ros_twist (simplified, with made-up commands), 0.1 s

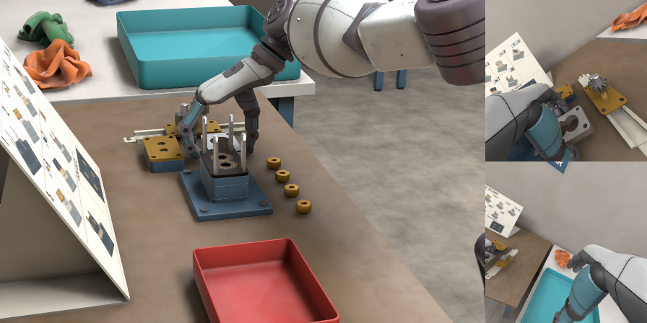R 545 -429 445, 0 0 -100, 100 0 0, 119, tips 21 -14 152, 30 130 154, 6 130 155. L 691 0 23, 3 1 -100, -99 -13 -3, 77, tips 21 -9 153, 34 -106 155, 9 -107 154. Camera 837 1342 585, -12 -91 -40, -99 13 1

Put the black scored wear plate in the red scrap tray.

right_twist: {linear: {x: 0.000, y: 0.000, z: 0.000}, angular: {x: 0.00, y: 0.00, z: 0.00}}
right_gripper: {position: 0.119}
right_thumb: {thumb_x: 0.000, thumb_y: 0.000, thumb_z: 0.000}
right_index: {index_x: 0.000, index_y: 0.000, index_z: 0.000}
right_middle: {middle_x: 0.000, middle_y: 0.000, middle_z: 0.000}
left_twist: {linear: {x: -0.003, y: 0.004, z: 0.070}, angular: {x: 0.00, y: 0.00, z: 0.00}}
left_gripper: {position: 0.080}
left_thumb: {thumb_x: 0.000, thumb_y: 0.012, thumb_z: 0.000}
left_index: {index_x: 0.000, index_y: -0.010, index_z: 0.000}
left_middle: {middle_x: 0.000, middle_y: -0.012, middle_z: 0.000}
